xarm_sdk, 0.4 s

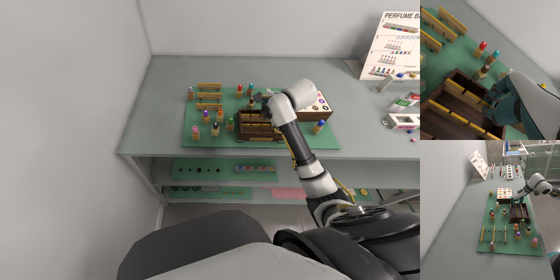R 476 -372 71, 3 1 -100, 96 -28 3, 0, tips 15 39 124, 24 54 126, 7 54 125, -10 42 58, -22 41 52. Base. Camera 78 -25 579, 55 -16 -82, -28 -96 1
arm.set_servo_cartesian([476.2, -371.8, 70.5, 178.4, -1.3, 73.9])
arm.set_gripper_position(0)
arm.move_thumb(15.3, 38.9, 124.4)
arm.move_index(23.7, 53.9, 125.6)
arm.move_middle(6.6, 53.8, 125.5)
arm.move_ring(-10.0, 41.6, 57.6)
arm.move_little(-21.8, 41.4, 52.3)
base.move(0.0, 0.0, 0.0)

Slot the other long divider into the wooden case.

arm.set_servo_cartesian([475.7, -371.5, 67.8, 178.4, -1.3, 73.9])
arm.move_thumb(16.1, 47.5, 121.7)
arm.move_index(22.9, 50.4, 123.6)
arm.move_middle(6.2, 49.6, 123.5)
arm.move_ring(-10.4, 41.1, 58.3)
arm.move_little(-21.0, 40.5, 52.8)
base.move(0.1, 0.0, 0.0)
